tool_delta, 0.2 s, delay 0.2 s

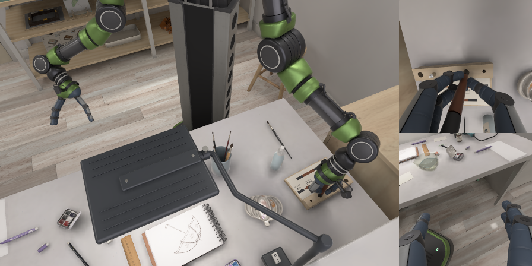R -528 828 702, 7 67 -74, -100 3 -7, 126, tips 0 -75 146, 12 74 147, -12 74 147. L 385 853 400, 13 99 2, -95 13 -27, 0, tips 0 10 144, 12 -11 146, -12 -1 144. Base. Camera 922, -2 80 60, 100 3 0

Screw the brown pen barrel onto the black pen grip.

R501500501500500500500 L500497506498515617500t500495498i500507498m500500500 B500500500
